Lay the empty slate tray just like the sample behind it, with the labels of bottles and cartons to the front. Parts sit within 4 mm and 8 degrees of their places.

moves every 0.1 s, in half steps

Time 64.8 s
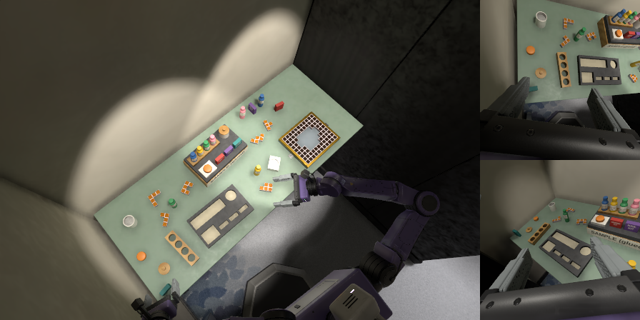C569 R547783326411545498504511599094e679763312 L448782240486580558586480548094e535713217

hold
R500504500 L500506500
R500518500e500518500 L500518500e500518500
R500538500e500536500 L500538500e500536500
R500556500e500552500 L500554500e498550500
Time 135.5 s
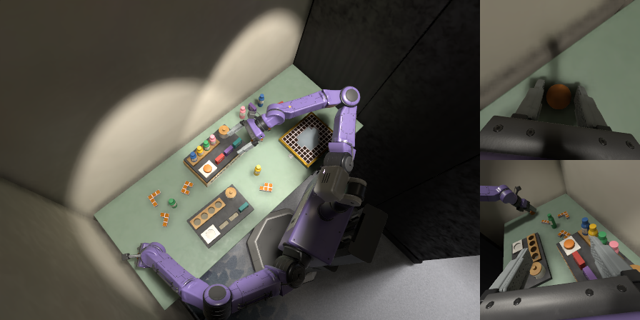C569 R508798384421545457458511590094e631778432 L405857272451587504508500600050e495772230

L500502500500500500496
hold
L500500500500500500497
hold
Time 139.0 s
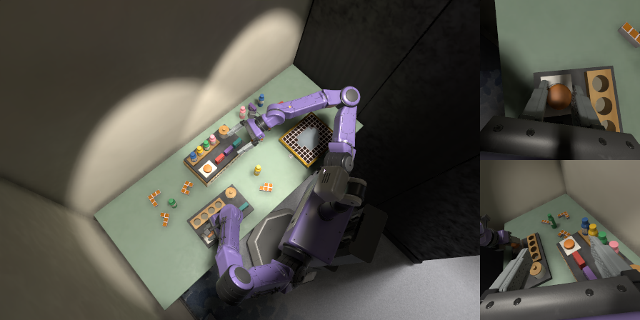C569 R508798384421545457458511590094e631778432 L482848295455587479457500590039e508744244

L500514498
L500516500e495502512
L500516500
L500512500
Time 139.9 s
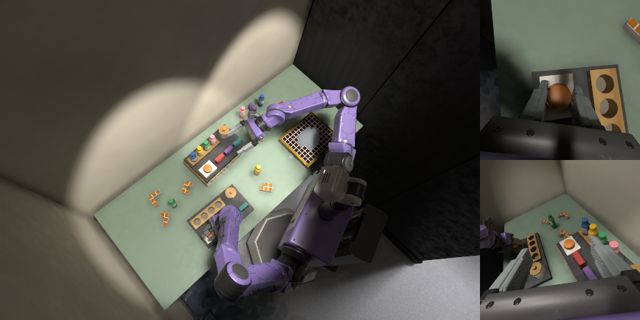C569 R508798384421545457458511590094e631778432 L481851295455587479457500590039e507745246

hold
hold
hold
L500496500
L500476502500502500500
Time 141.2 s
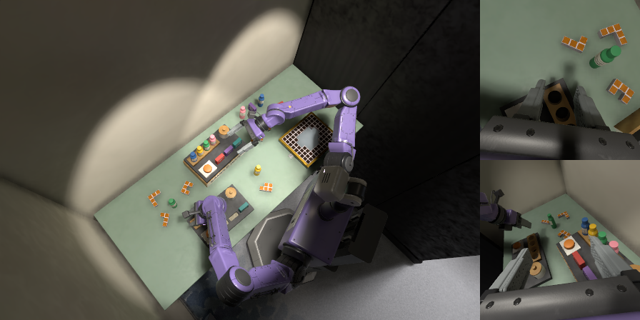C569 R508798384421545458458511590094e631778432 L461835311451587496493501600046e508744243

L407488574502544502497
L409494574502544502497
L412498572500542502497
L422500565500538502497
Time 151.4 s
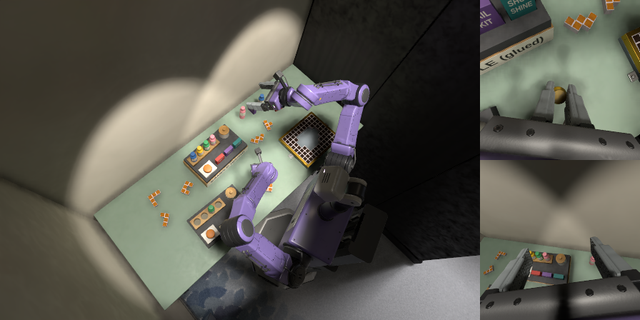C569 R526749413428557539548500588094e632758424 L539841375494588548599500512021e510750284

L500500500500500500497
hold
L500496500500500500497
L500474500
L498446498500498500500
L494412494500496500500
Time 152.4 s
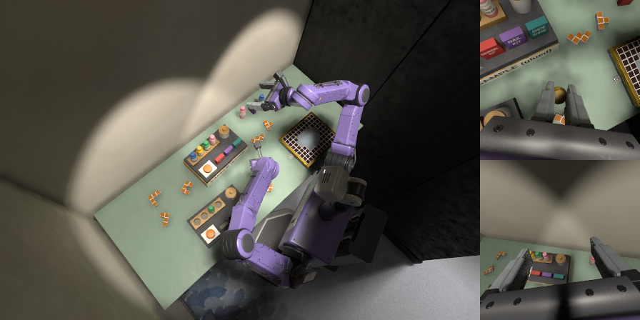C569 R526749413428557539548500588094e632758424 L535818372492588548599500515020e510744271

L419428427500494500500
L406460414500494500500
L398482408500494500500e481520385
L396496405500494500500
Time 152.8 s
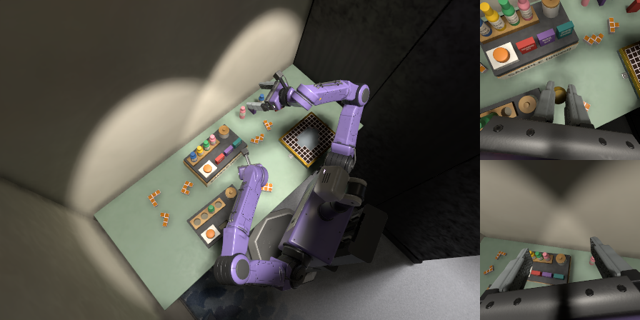C569 R526749413428557539548500588094e632758424 L520808359491587548598500519020e506745252

L394500405498492500500
L394502405498492500500
L394502403498492500500
L394502403
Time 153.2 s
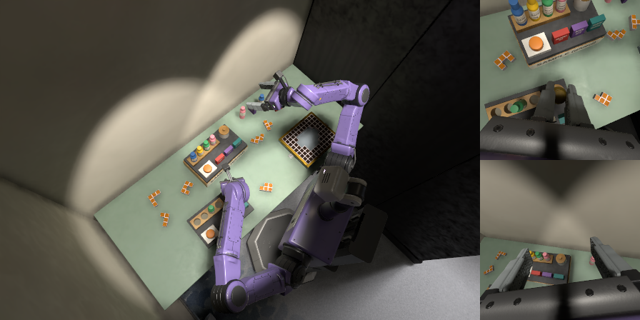C569 R526749413428557539548500588094e632758424 L502808343489587547597500523020e504752233

L394504403498494500500
L396510405498494500500
L400522408498492500500
L415552423500492500500
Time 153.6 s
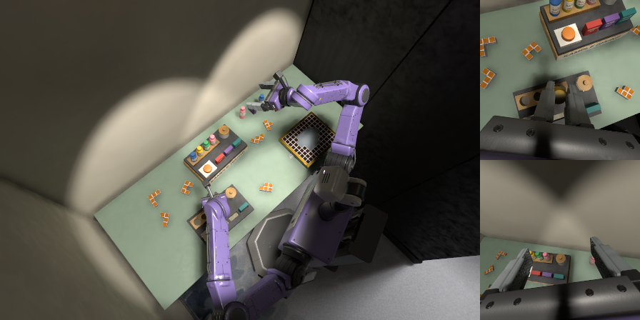C569 R526749413428557539548500588094e632758424 L485809327488588547597500526020e506761219

L432582440
L458598463498494500500
L477594477
L491574491
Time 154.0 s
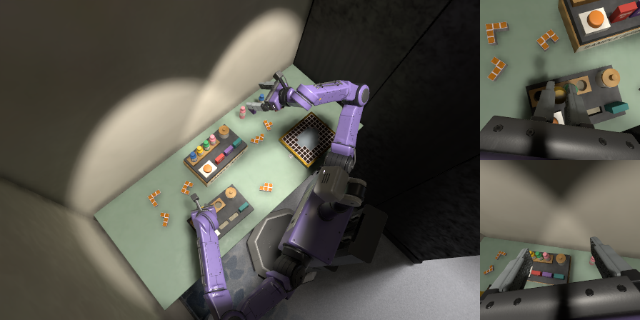C569 R526749413428557539548500588094e632758424 L475823319486588546596499529020e505769213

L498554496500498502500
L500530498
hold
L500504500
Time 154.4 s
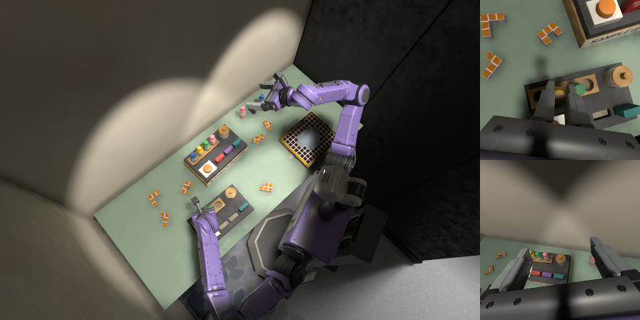C569 R526749413428557539548500588094e632758424 L475830318485587546595500530020e505772213

hold
hold
hold
L502504500
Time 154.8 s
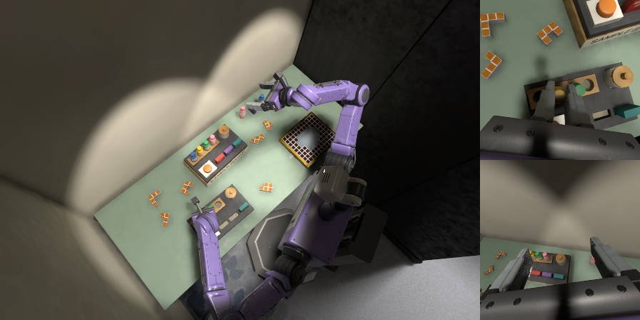C569 R526749413428557539548500588094e632758424 L475831319485587546595500530020e505772213

L502508500
L502512500
L500514500
L500520500
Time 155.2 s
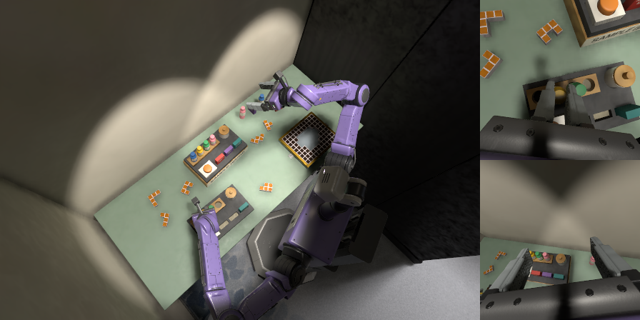C569 R526749413428557539548500588094e632758424 L475833319485587546595500530020e504772213

L500526500
L500530500
L502530500
L500522500
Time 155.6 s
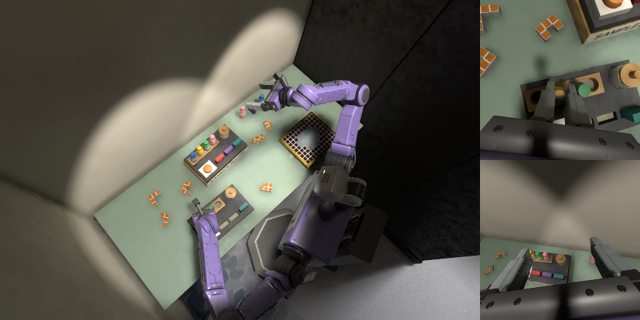C569 R526749413428557539548500588094e632758424 L475838319485587546595500530020e504773213

hold
L500504500
hold
hold
L500500500500500500510
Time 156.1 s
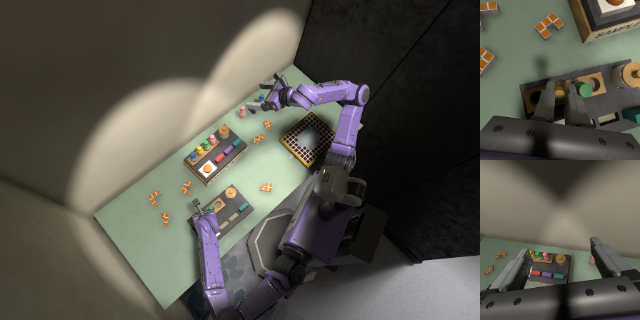C569 R526749413428557539548500588094e632758424 L475839319485587546595500530020e503773214

hold
hold
hold
R507500510500506498460 L500486498500498500500
R520502529498516496460e500506504 L500460498
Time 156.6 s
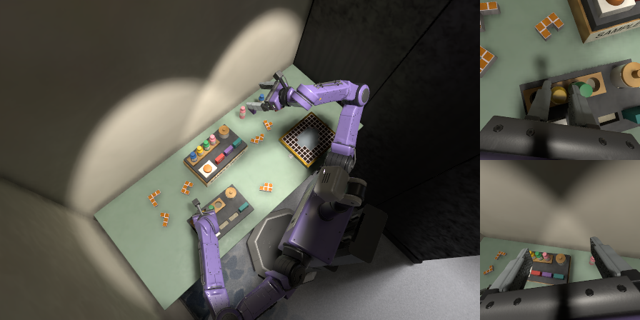C569 R527749414429558540549500587082e632758424 L475838319485588546595500530030e503773214

R535506550496526494460e502510506 L497432492500488500500
R548512567493536492481e508512505 L491416483500474500500
R555518579493542492500e510514505 L484414467500462500500
R559526580493544490500e510516505 L475420450500456500500
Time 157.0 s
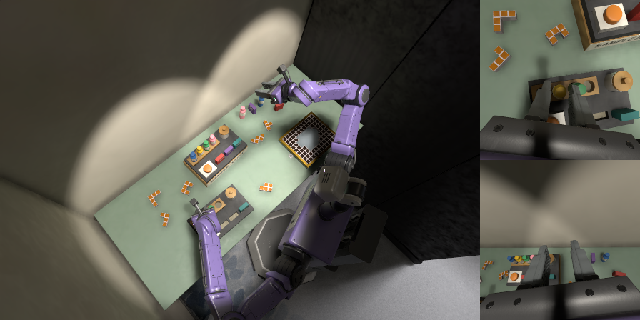C569 R534750424439562550564501577035e633760425 L474826316480587544591500541030e506771211

R557532578491546491500e510518507 L468428436500454500540
R557538576491546491500e508520507 L465438424500454500540
R555544575491546491500e510520507 L463448418500452500540
R555552573490546493500 L460456414500452500525e524538462
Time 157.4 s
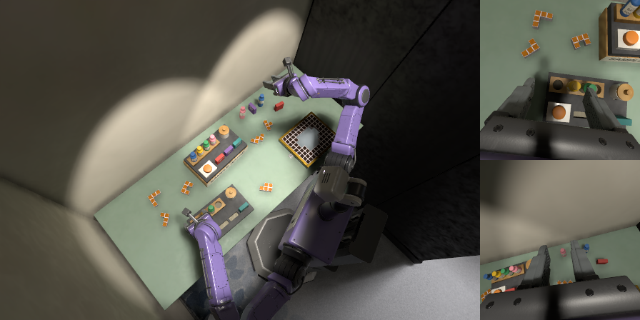C569 R543756437457567560582500558035e635764426 L468814304469587538577500564079e512773204

R552558567490548493500 L460462412500452500500e518548467
R552562565490548495500 L458466409500452500500e516550471
R548564559490546495500 L458472405498452500500e516544475
R546568557490546495500 L458476403498452500500e517542477
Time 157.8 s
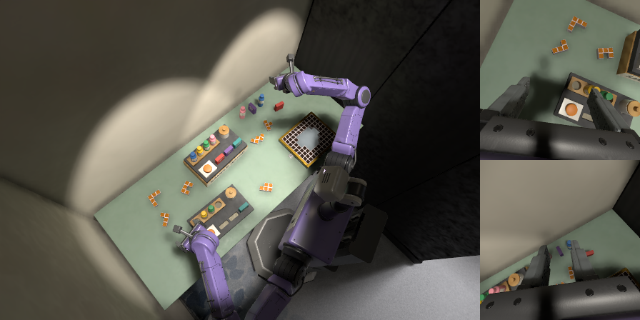C569 R552767448477572565594501533035e637767427 L461808289459587528556499583094e515781198

R544572553488546497500 L458478403498454500500
R543576549488546497500 L458482403498452500500
R541578545488546499500 L458486403498452500500
R539580542488546499500 L460488402498452502500
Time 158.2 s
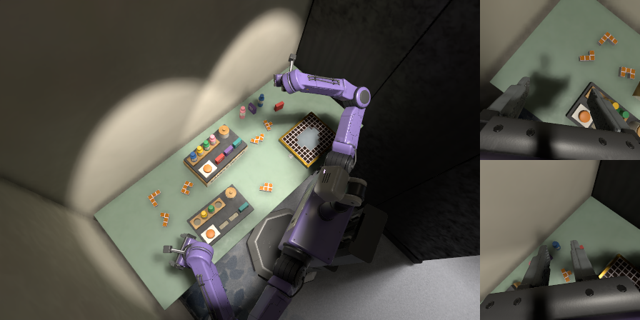C569 R559779457495577563600500507035e639771428 L454805272453587516531499595094e518788195

R535584538488546499500 L462492406498456502500
R532584534488546501500 L464494412498458502500
R530586530488546501500 L469498426498464500500
R528588528488544503500 L474498440498472500500
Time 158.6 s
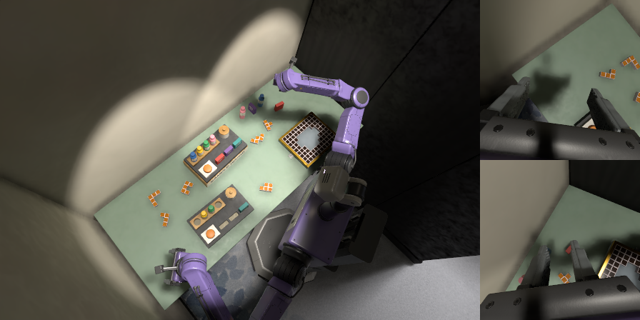C569 R565794463512582557598500480035e639775430 L448803258450587504507500600094e520792194

R526590526488544503500 L483500457500480500500
R523592523488544505500
R521592519488546505500 L497500490
R519592515488546507500
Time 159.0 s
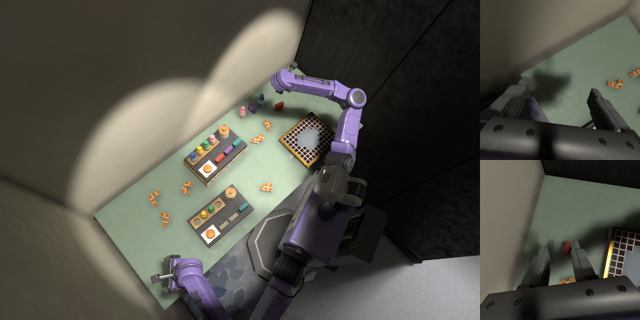C569 R569809467523586546589500455035e638779431 L446803252450587500498499600094e520793193

R515594513490544507500
R513594509490544507500
R510594507491544509500
R508592505491544509500
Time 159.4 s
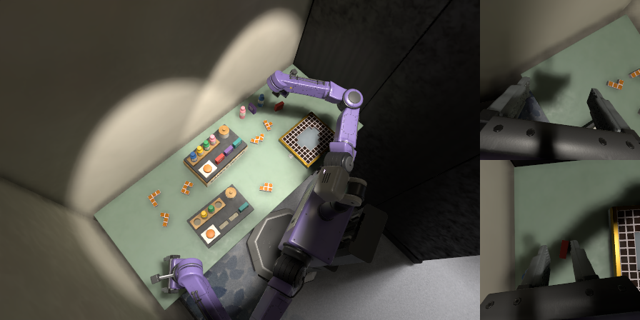C569 R572826469531589533574500433035e636783432 L446803252450587500498499600094e520793193

R506588504493542508500
R504578500495538508500
R504564498497530508500
R502550498496524506500
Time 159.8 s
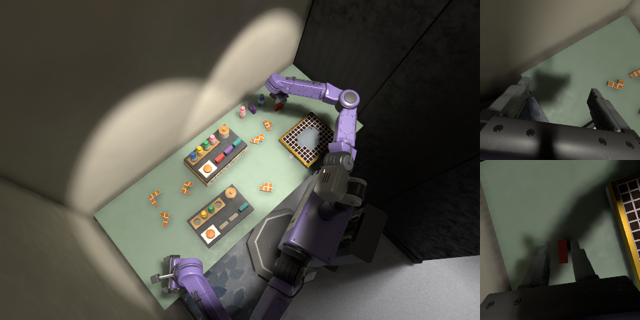C569 R573840469533592522556500417035e635786433 L446803252450587499498500600094e520793193

R502534500496516504500
R500518500
hold
hold
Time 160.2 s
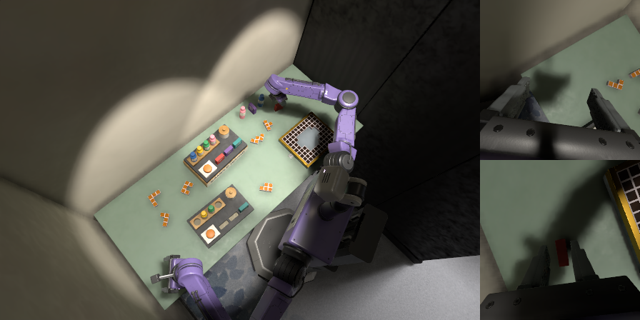C569 R573844469533593518550499414035e634787433 L446803252450587499498500600094e520793193

hold
R502518500502500502497
R502538498
R502548498500500500497
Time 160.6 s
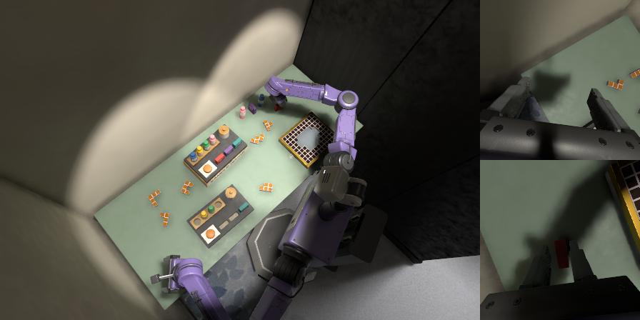C569 R573848469532593519550500414029e635788433 L446803252450587500498499600094e520793193

R500542498
R500526500500500500497
hold
R500504500
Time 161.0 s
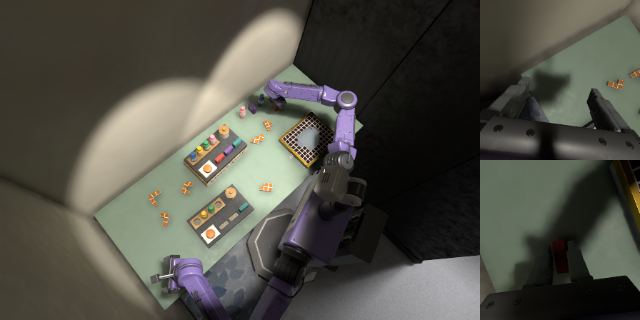C569 R573852469532593519550500414026e634789433 L446803252450587499498500600094e520793193

R500500500500500500497
hold
R500500500500500500497
hold
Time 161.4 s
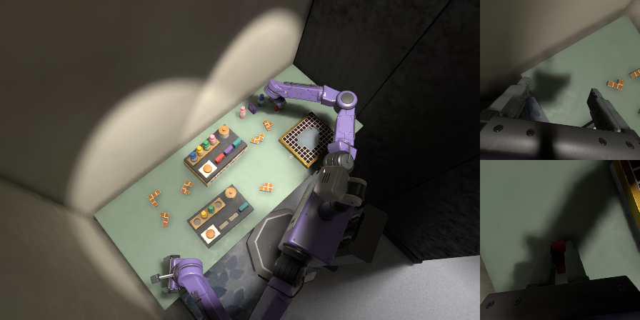C569 R573852469532593519550500414020e634789433 L446803252450587499498500600094e520793193

R500500500500500500497
hold
R500500500500500500497
hold
R500496500
R500480498500494500500
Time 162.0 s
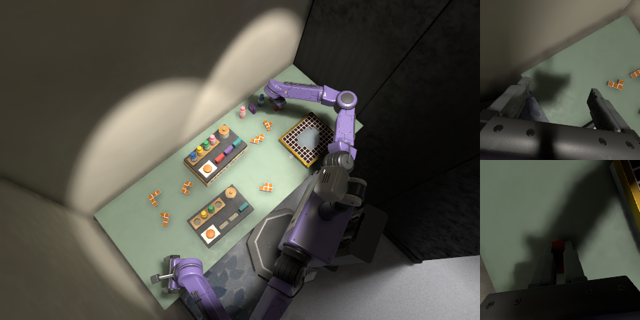C569 R573852469532593519550500414017e634789433 L446803252450587499498500600094e520793193

R496460494500486500500
R489442483500474500500
R482432467500464500500
R475432450500456500500
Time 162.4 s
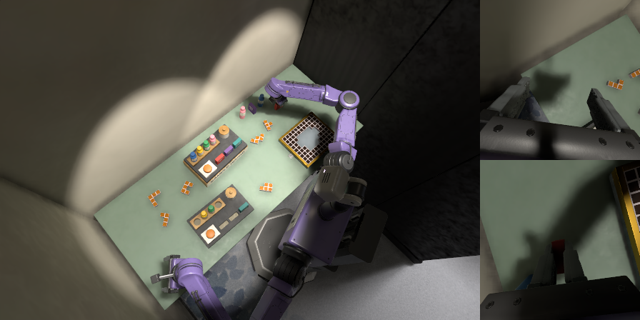C569 R571844467530593523561500421017e636788433 L446803252450587499498500600094e520793193

R470438438500454500500
R465448430500452500500
R463456426500452500500
R461462422500452498500
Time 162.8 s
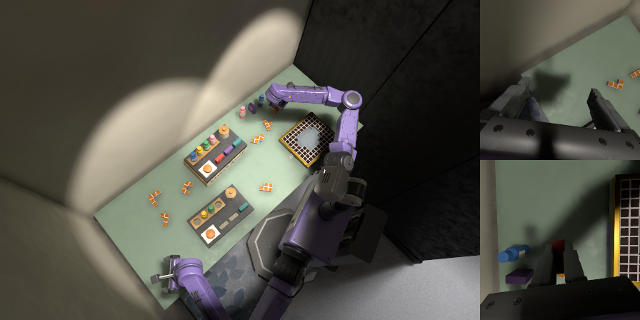C569 R566834456522593530580501441017e637786432 L446803252450587499498500600094e520793193

R459464420500452498500
R459470418500452500500
R459474416498452500500
R459478416498452500500
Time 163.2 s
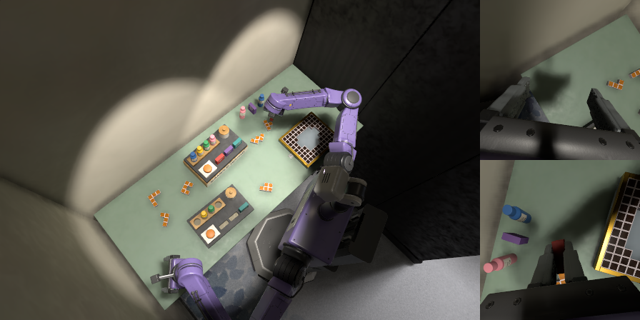C569 R559829442513593536594500466017e635783432 L446803252450587499498500600094e520793193

R458478414498452500500
R458482414500452500500
R458484413500452500500
R456486413500452500500
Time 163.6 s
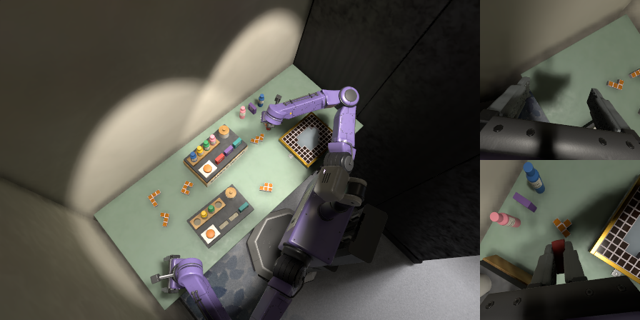C569 R551825427502592538600500494017e630778432 L446803252450587499498500600094e520793193

R456488413498452500500
R456490413498452500500
R456492411498452500500
R456494411498452500500e448486497
